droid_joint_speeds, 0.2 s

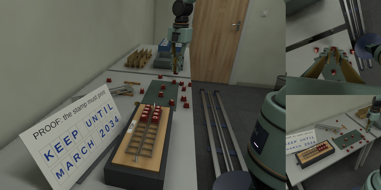R joints 36 29 122 1 29 82, 533 -361 83, 0 1 -100, -88 48 1, 18. Torso joints 37. Base. Camera 511 737 413, 18 -88 -43, -98 -22 3

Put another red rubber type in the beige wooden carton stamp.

[0.00, 0.00, 0.00, 0.00, 0.00, -0.01, 0.95, 0.000, 0.000, 0.226, 0.00]
